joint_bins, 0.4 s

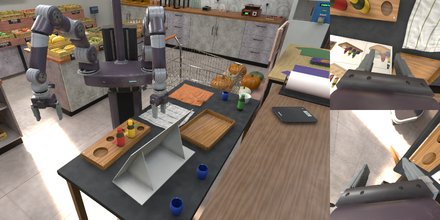R joints 26 24 22 107 0 27 -26, 382 -346 202, 0 0 -100, 0 100 0, 94. L joints 3 13 38 107 1 22 40, 373 205 186, -1 -1 -100, -70 71 0, 56. Torso joints 817. Base. Camera 1352 101 836, -84 12 -54, 12 99 2

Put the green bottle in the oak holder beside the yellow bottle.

128 128 128 128 128 128 128 255 192 127 128 129 129 127 56 184 128 128 128 128
